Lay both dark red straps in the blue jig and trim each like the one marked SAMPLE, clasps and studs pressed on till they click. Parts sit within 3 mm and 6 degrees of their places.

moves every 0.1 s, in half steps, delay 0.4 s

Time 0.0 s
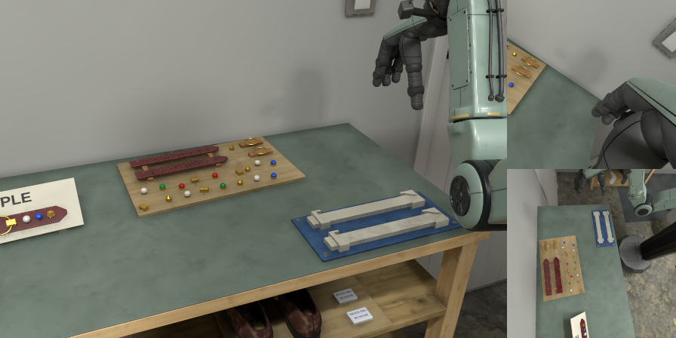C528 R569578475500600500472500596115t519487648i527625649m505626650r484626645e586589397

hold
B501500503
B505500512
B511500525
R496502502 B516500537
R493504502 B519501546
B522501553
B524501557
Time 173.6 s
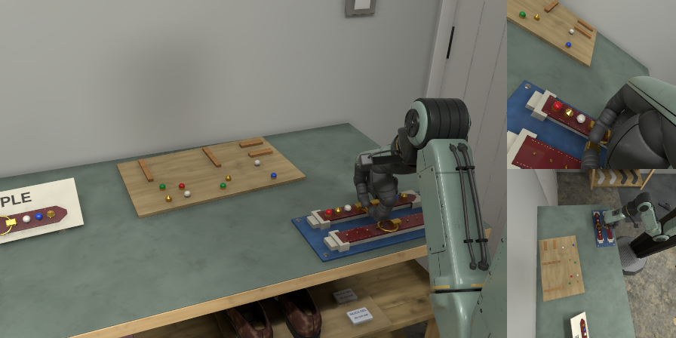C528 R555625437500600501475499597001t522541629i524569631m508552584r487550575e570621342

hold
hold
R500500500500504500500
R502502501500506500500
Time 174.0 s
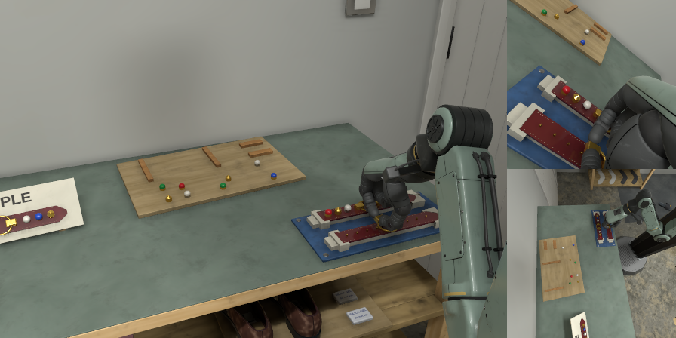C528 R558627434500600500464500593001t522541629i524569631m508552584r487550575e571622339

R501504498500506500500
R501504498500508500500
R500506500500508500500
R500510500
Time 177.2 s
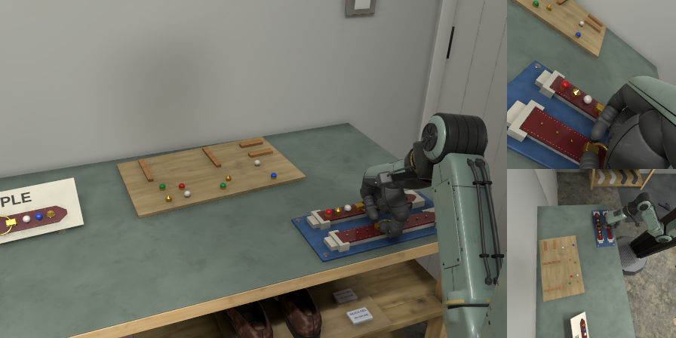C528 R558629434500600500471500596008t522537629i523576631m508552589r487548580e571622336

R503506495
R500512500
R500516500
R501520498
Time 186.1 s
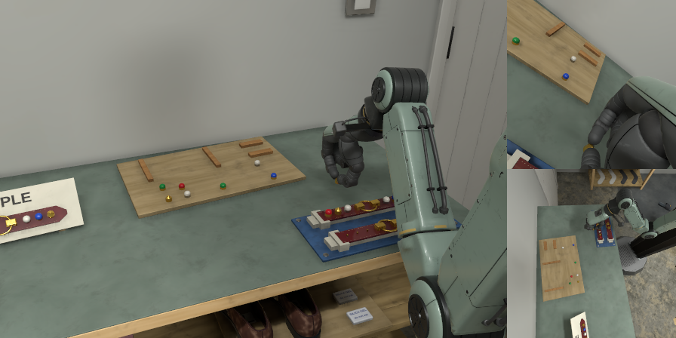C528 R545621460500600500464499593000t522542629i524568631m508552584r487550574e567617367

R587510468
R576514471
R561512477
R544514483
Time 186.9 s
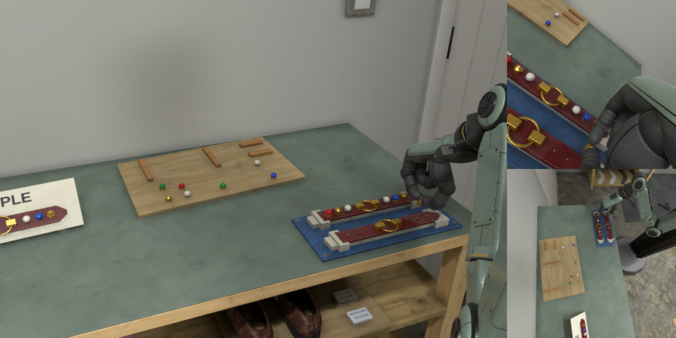C528 R581624445500600500464500593000t522542629i524568631m508552584r487550574e576620355

hold
R496506500
R495512497
R497514498
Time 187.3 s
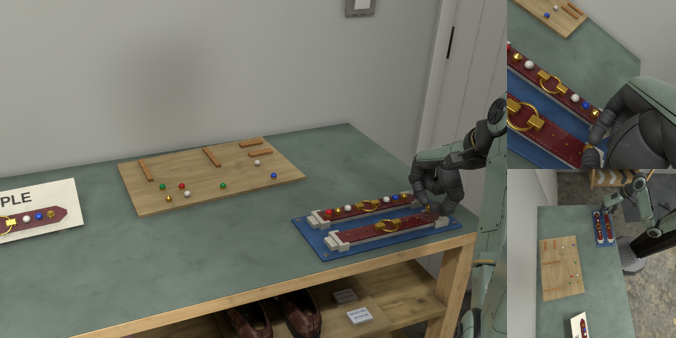C528 R584626444500600500465500594000t522542629i524568631m508552584r487550574e576620352

R500512500
R500510500
R500506500
R500504500
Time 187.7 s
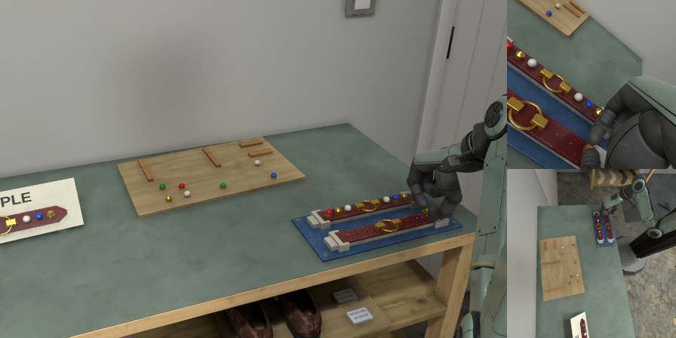C528 R583628444500600500465500594000t522542629i524568631m508552584r487550574e576620351

hold
hold
R500502500t500501500
Rt500501500i500499500
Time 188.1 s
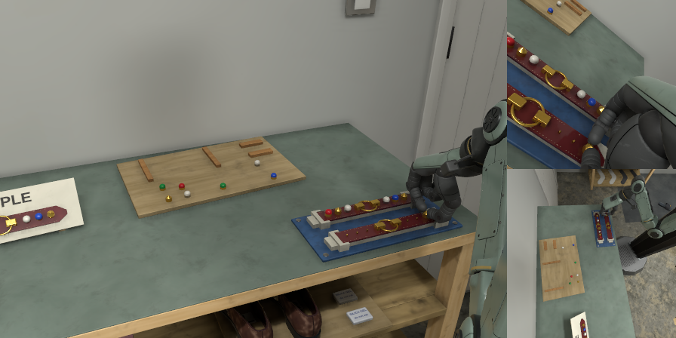C528 R583630444500600500465500594000t522542629i524568631m508552584r487550574e575621350

Rt500499500i500501500
hold
Rt500498500i500502500
Rt500498500i500502500
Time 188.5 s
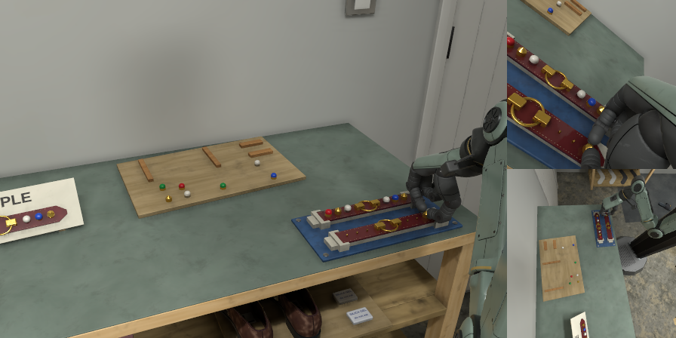C528 R583630444500600500465500594000t522542629i524568631m508552584r487550574e575621350

Rt500494500i499506500
Rt500496500i499506500m500500503r500499503
Rt500498500i499505500r500499504
Rr500499504
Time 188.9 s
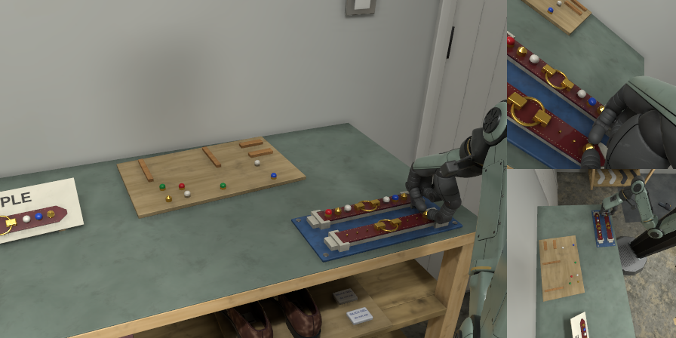C528 R583630444500600500465500594001t522540629i525569631m508552584r487550574e575621350

R500494500m500500503r500500503
R500486500
R501484494m500500503
R507488483
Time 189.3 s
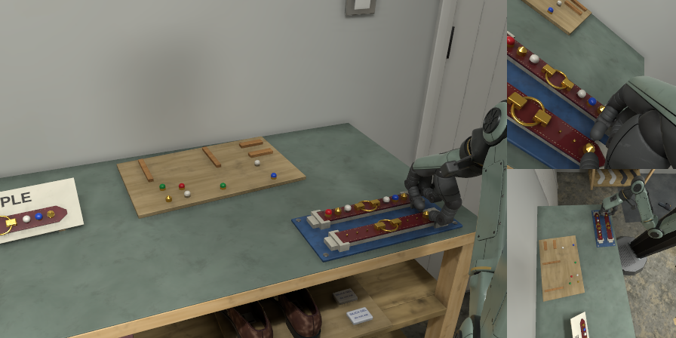C528 R583630444500600500465500594008t522536629i524575631m508552586r487549577e575621350

R510492478
R508496477
R506502485
R501508494
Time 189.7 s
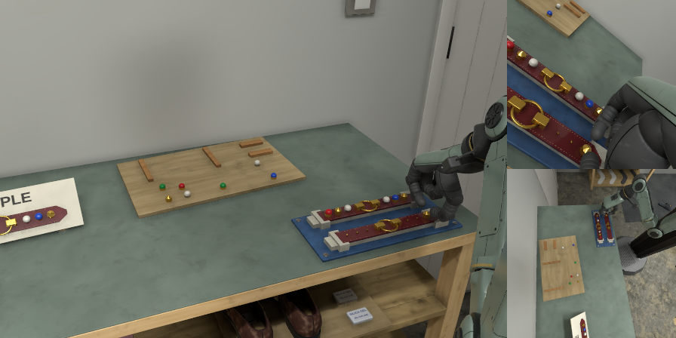C528 R583628444501600500465500594008t522537629i523576631m508552589r487549579e576620351

R501512498
R500516500
R500520500
R501524498
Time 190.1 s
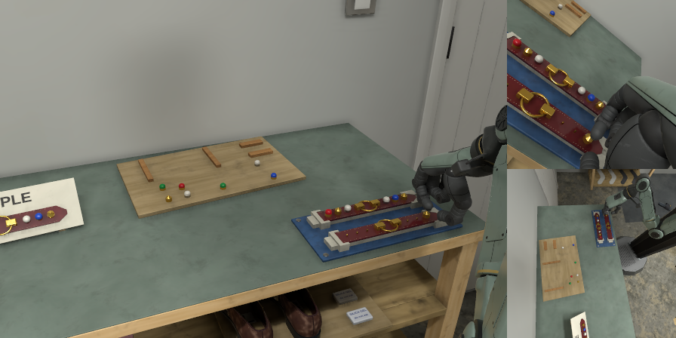C528 R585627439500600500465500594008t522537629i523576631m508552590r487549580e575621348

R501524498497500501500i499502503
hold
R500514496i499503506
R500500496i499504506
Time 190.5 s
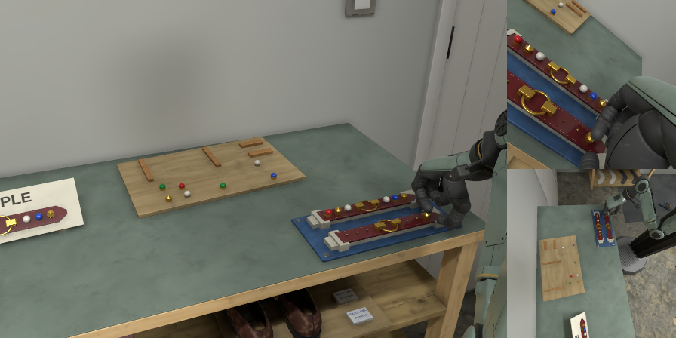C528 R585629439500600501465499594007t522537629i524574628m508552590r487549580e575621347

R499488497i499504506
R500478500i499503504
R500476500i499501501
Ri500498498
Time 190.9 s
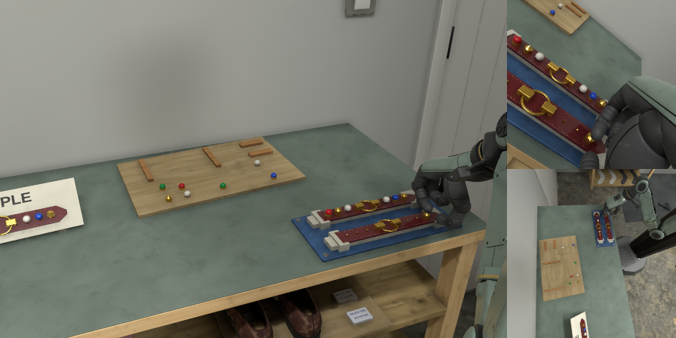C528 R585629439499600501465498594007t522537629i524574629m508552590r487549580e575621346

Ri501498497
hold
hold
hold
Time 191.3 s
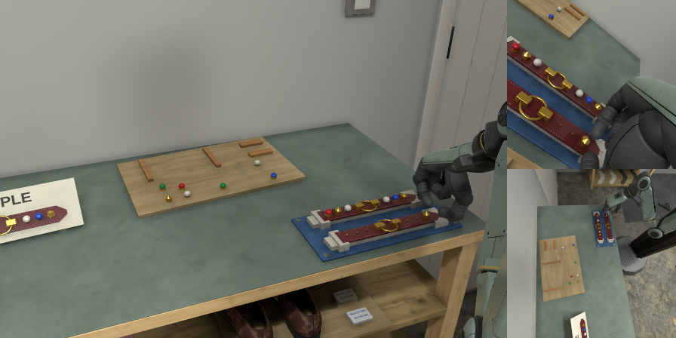C528 R585625439500600500465500594009t522537629i523578634m508552590r487549580e576621349

R488490509
R471480518
R456480530
R442486539
R431488546
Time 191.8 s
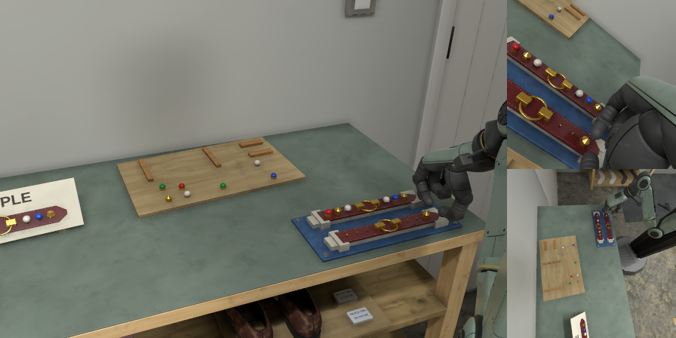C528 R585624439500600500465500594008t522537629i524576631m508552590r487549580e576621350

R422490550
R417494554
R417496554
R417498554502498501500
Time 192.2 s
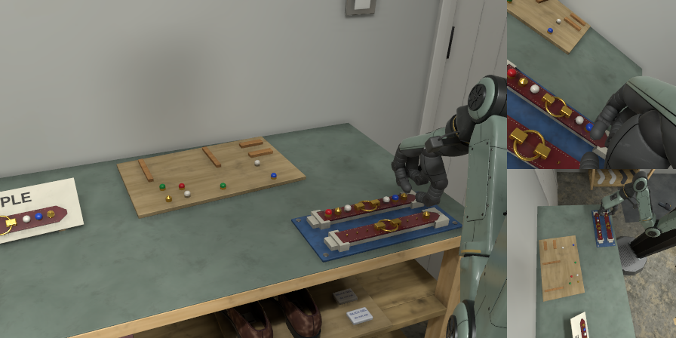C528 R574621447500600499465501594008t522537629i524576631m508552590r487549580e576620356

R417500554
R417502554
R417504554
R419508555
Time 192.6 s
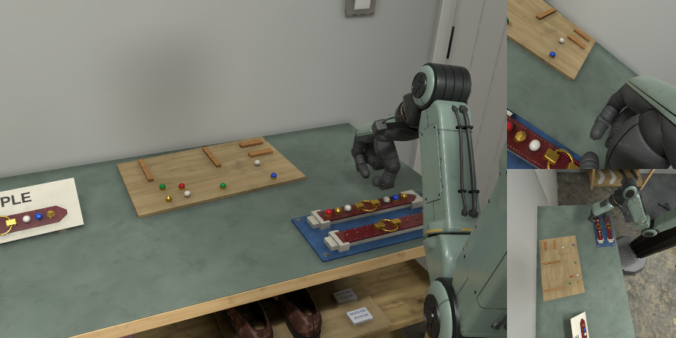C528 R558619457500600499465501594008t522537629i524576631m508552590r487549580e572617366

R419510555
R420512554
R424516549
R435520542
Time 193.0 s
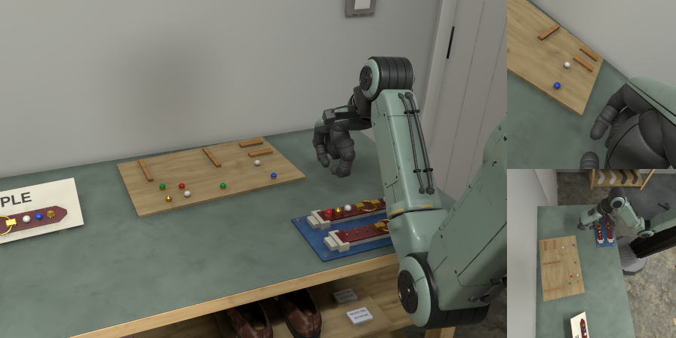C528 R537620471501600499464501593008t522537629i524576631m508552590r487549580e565614375

R448522535
R466524524
R481524514
R492514507
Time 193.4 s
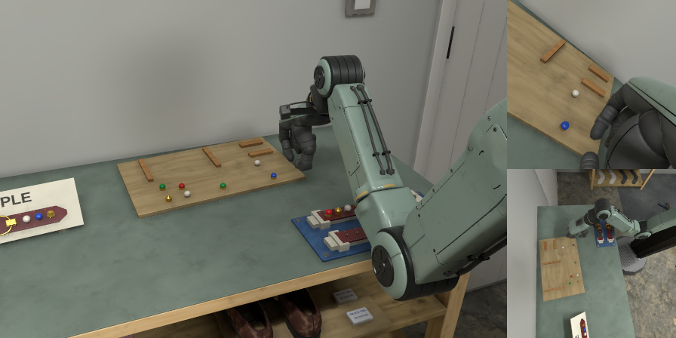C528 R522623481501600499464501593008t522537629i524576631m508552590r487549580e557609384

R499504502502498501500
hold
hold
R494508494
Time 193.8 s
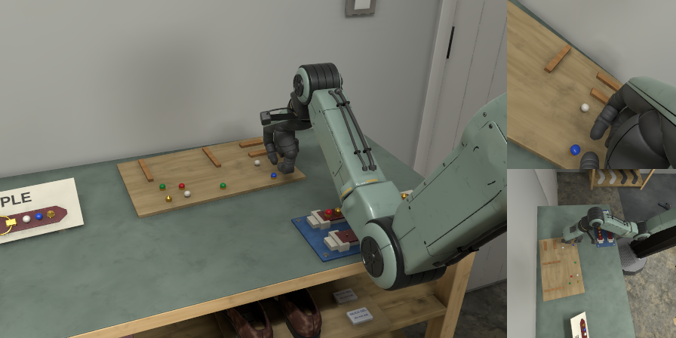C528 R513628487500600499464501593008t522537629i524576631m508552590r487549580e554607387

R487516490
R489520491
R495522497
R500518500
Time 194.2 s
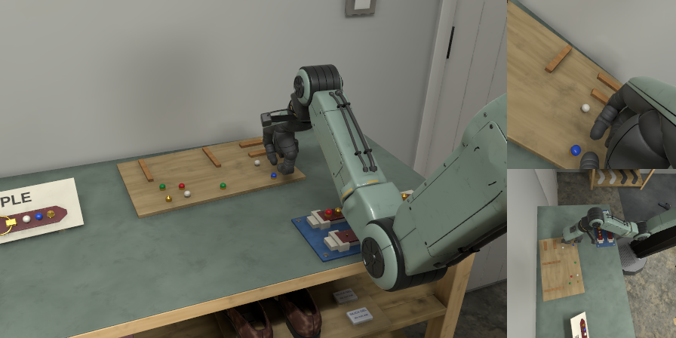C528 R513628487500600500463500593008t522537629i524576631m508552590r487549580e554607387

R500512500
R500506500
hold
Ri500498500
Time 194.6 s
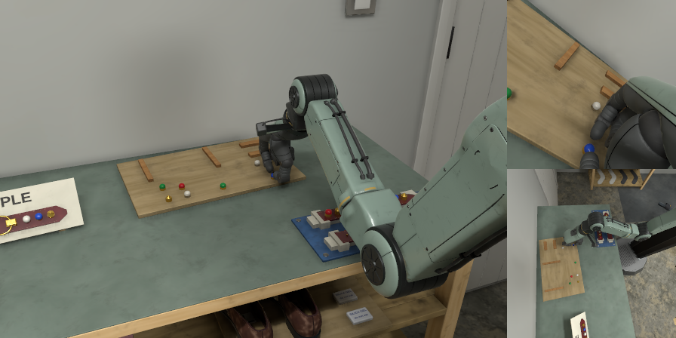C528 R511633485500600500463500593008t522537629i524576631m508552590r487549580e554608385

R500502500t500504500i500495500
hold
Ri500495501
Rt500502500i500496501
Rt500502500i500495501
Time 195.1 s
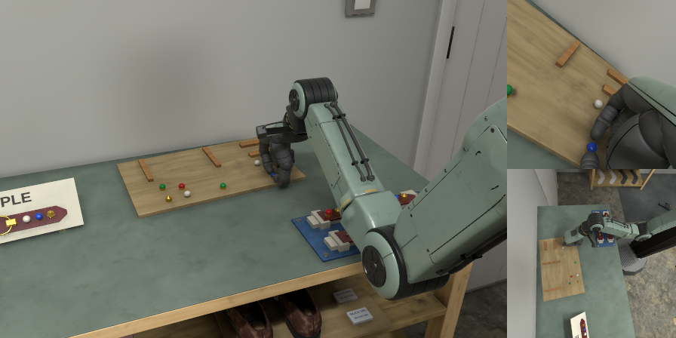C528 R511634485500600500463500593008t522537629i524576630m508552590r487549580e554608384

Rt500499500i500499500
Rt500500499i500499499m500500498r500500499
Rm500500497r500500497
Rt501503498i501497499m500500496r500500496
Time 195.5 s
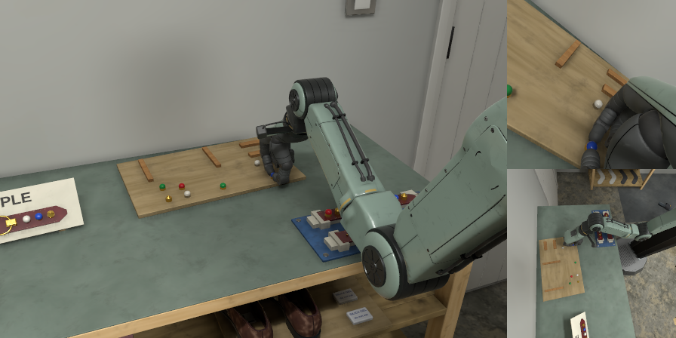C528 R511634485500600500463500593001t522541629i524569631m508552590r487549580e554608384

R500500500i500498500m500500496
Rr500501497
R500498500t500502500m500500498
R500496500
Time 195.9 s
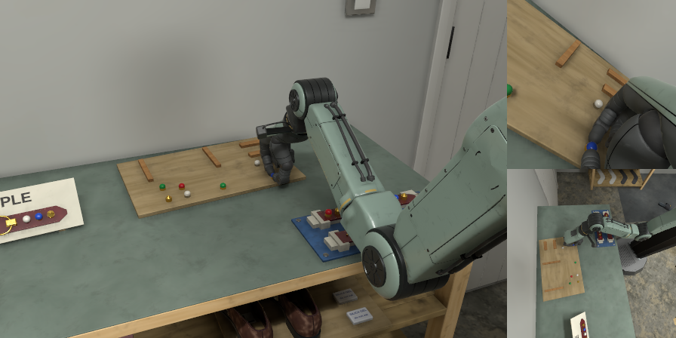C528 R511634485500600500463500593001t522540629i524568630m508552588r487549578e554608384

R500496500
hold
R500498500
hold
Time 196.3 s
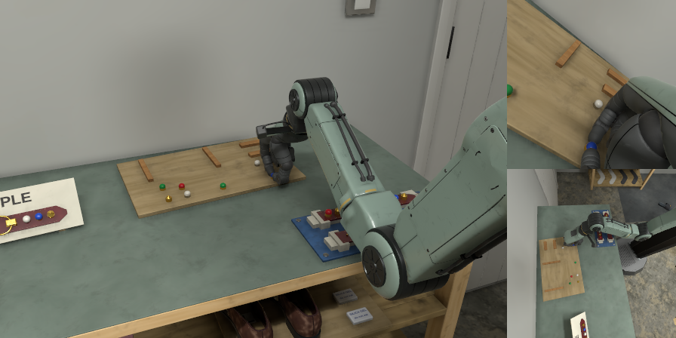C528 R511634485500600500463500593000t522541628i524568631m508552584r487550574e554608384

hold
R503486499
R507472495
R524468486
R542470473
R561474461r500499501
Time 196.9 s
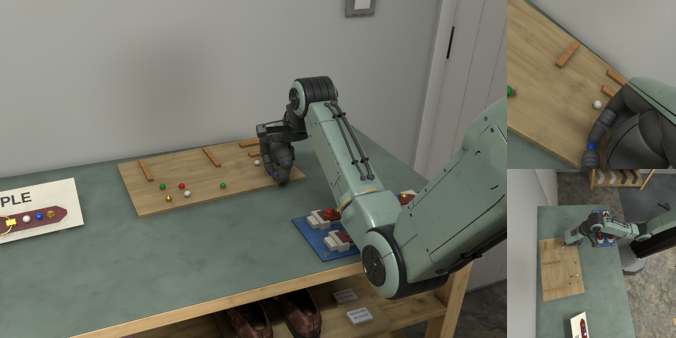C528 R511633485500600500463500593000t522541629i524568631m508552584r487550574e554608384

R572480453
R579484448m500500501
R583488446
R586494445
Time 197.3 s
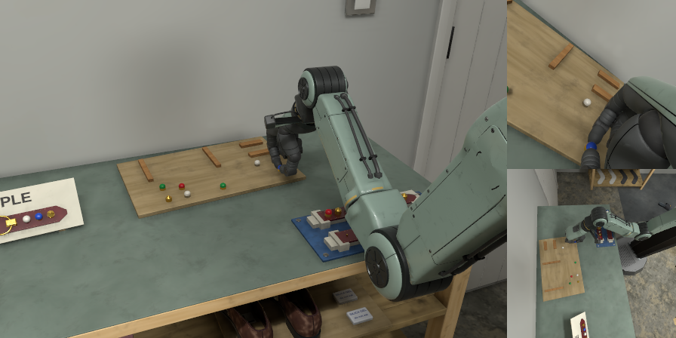C528 R516627482500600501463500593000t522541629i524568631m508552584r487550574e556609383

R585496447
R585498447
R586500445
R586504445
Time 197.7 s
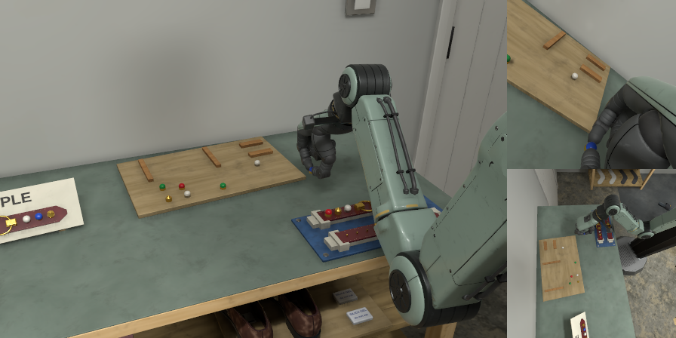C528 R533623471500600501463499593000t522541629i524568631m508552584r487549575e563614375

R585506447
R581508449
R577510452
R567514457
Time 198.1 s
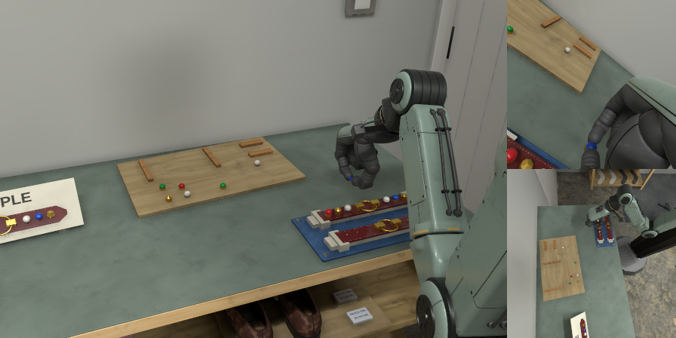C528 R552622459499600501463499593000t522541629i524568631m508552585r487549575e570618365

R553516466
R536518477
R522518485
R511510492
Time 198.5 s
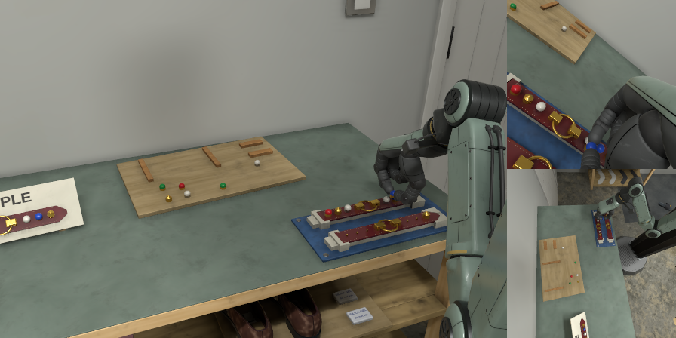C528 R570623448499600501463499593000t522541629i524568631m508552585r487549575e574620355

hold
hold
hold
R496510500
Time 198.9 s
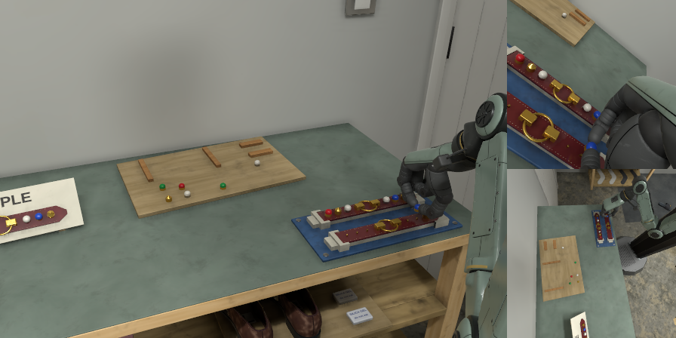C528 R578627442500600500463499593000t522541629i524568631m508552585r487549575e575621350

R494518499
R496516500
R500512500
hold
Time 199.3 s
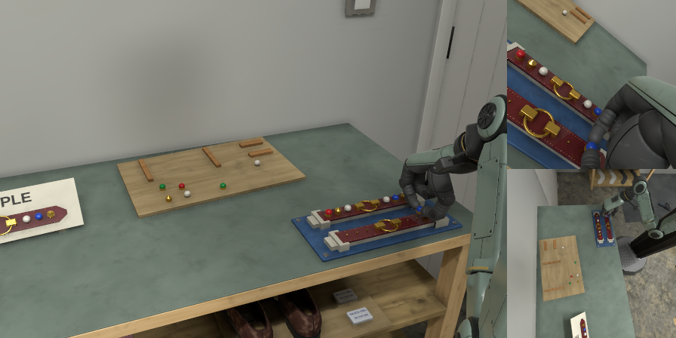C528 R579627442500600500463500593000t522541629i524568631m508552585r487549575e575621349

hold
hold
Rt500501500
Ri500499500
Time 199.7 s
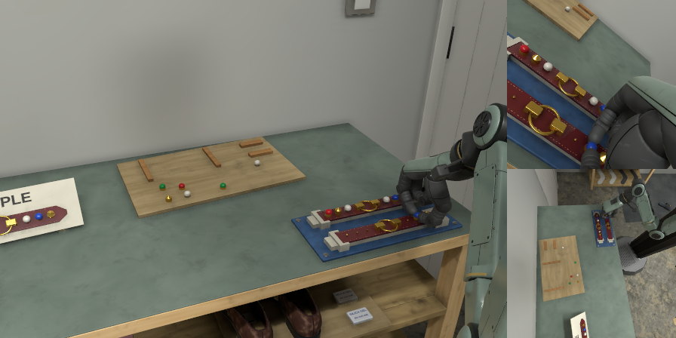C528 R578631442500600500463500593000t522541629i524568631m508552585r487549575e574621347

Rt500499500i500501500
hold
Rt500499500i500501500
Rt500499500i500502500
